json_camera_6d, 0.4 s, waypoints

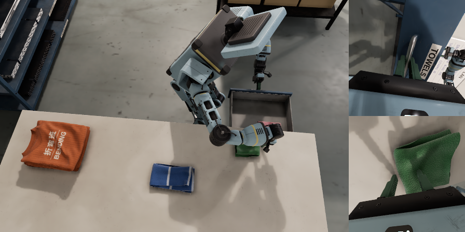R 500 172 1660, -20 43 88, -98 -17 -14, 52. L 615 -180 2021, -8 99 -13, -6 -13 -99, 12. Base. Camera 2418, -3 -46 -89
{"right": {"position": [0.500, 0.172, 1.660], "rotation": [-0.087, 0.889, -0.449, -0.976, -0.166, -0.139], "gripper": 0.052}, "left": {"position": [0.615, -0.180, 2.021], "rotation": [0.995, 0.067, -0.068, -0.058, -0.135, -0.989], "gripper": 0.012}, "base": [0.000, 0.000, 0.000]}

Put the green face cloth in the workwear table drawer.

{"right": {"position": [0.498, 0.174, 1.665], "rotation": [-0.088, 0.889, -0.449, -0.976, -0.166, -0.139], "gripper": 0.052}, "left": {"position": [0.615, -0.180, 2.021], "rotation": [0.995, 0.075, -0.058, -0.048, -0.129, -0.990], "gripper": 0.006}, "base": [0.000, 0.000, 0.000]}
